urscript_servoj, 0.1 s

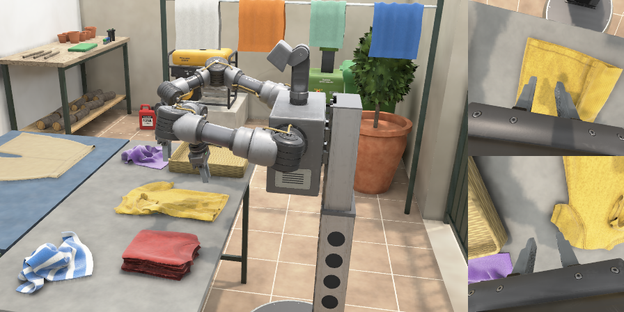R joints 108 22 -120 82 -68 21 -31, 602 -220 123, 0 3 -100, -1 100 3, 34. L joints 98 -3 -97 99 -69 16 15, 396 -73 113, -19 -16 -97, -2 99 -16, 31. Torso joints 686. Base. Camera -21 1690 923, 16 -92 -37, -98 -18 1
servoj([1.8868, 0.3764, -2.0861, 1.4247, -1.1882, 0.3643, -0.5334]) # right
rq_move(176) # right
servoj([1.7184, -0.0552, -1.6994, 1.7236, -1.2115, 0.2782, 0.2541]) # left
rq_move(182) # left
set_torso([0.686])
set_base([0.000, 0.000, 0.0000])

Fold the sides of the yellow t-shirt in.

servoj([1.8617, 0.3524, -2.0888, 1.4435, -1.1701, 0.3230, -0.4902]) # right
servoj([1.6791, -0.1438, -1.7054, 1.7026, -1.2139, 0.2670, 0.3112]) # left
rq_move(180) # left
